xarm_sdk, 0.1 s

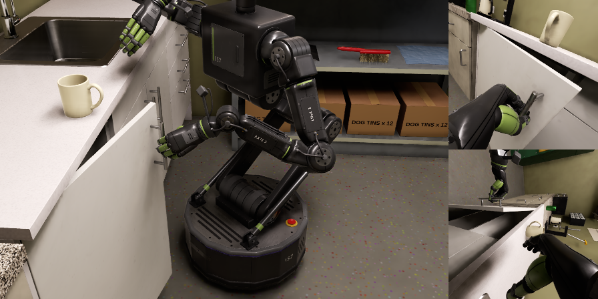R 367 -141 1013, 53 -49 -69, 58 81 -13, 92, tips 15 -7 125, 21 100 125, 4 100 126, -13 101 122, -28 100 105. L 413 66 768, 15 -82 -56, -98 -18 0, 0, tips 15 -39 123, 20 -50 124, 4 -55 126, -13 -53 122, -28 -51 110. Camera 1033 1104 1499, -54 -65 -54, -77 64 -1
right.set_servo_cartesian([367.5, -140.7, 1013.1, -169.1, 45.5, 152.3])
right.set_gripper_position(817)
right.move_thumb(15.1, -6.9, 124.6)
right.move_index(20.8, 100.3, 125.3)
right.move_middle(3.8, 100.3, 125.7)
right.move_ring(-12.5, 101.2, 121.9)
right.move_little(-28.3, 99.7, 104.9)
left.set_servo_cartesian([413.1, 65.9, 768.4, -179.7, -56.2, -80.0])
left.set_gripper_position(0)
left.move_thumb(14.5, -38.9, 123.3)
left.move_index(19.9, -49.5, 123.6)
left.move_middle(3.5, -55.5, 126.1)
left.move_ring(-13.2, -53.3, 121.9)
left.move_little(-27.9, -50.9, 109.5)

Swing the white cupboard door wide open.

right.set_servo_cartesian([367.4, -140.7, 1013.3, -169.0, 45.6, 152.3])
right.set_gripper_position(822)
right.move_thumb(15.2, -6.9, 124.6)
right.move_middle(3.2, 100.0, 125.6)
right.move_little(-28.2, 99.5, 105.3)
left.set_servo_cartesian([391.9, 115.7, 768.9, -180.7, -55.9, -78.2])
left.move_thumb(19.5, -69.7, 107.8)
left.move_index(19.6, -39.8, 119.2)
left.move_middle(4.6, -43.6, 120.3)
left.move_ring(-11.7, -45.0, 118.4)
left.move_little(-27.8, -50.9, 109.5)
